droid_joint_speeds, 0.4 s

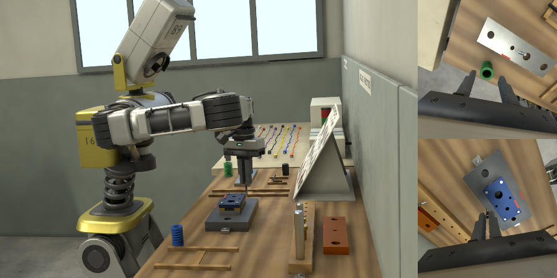R joints 97 14 -95 108 -84 85 -154, 342 14 120, 0 0 -100, -93 37 0, 9. L joints 113 124 -106 113 -101 98 5, 192 550 80, 0 0 -100, 26 -97 0, 50. Torso joints 414. Base. Camera 564 -1435 485, -21 96 -16, 98 21 -7

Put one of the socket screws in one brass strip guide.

[-0.02, -0.10, 0.01, 0.09, -0.03, 0.01, -0.23, 1.00, 0.00, 0.00, 0.00, 0.00, 0.00, 0.00, 0.00, 0.55, 0.000, 0.000, 0.000, 0.000]
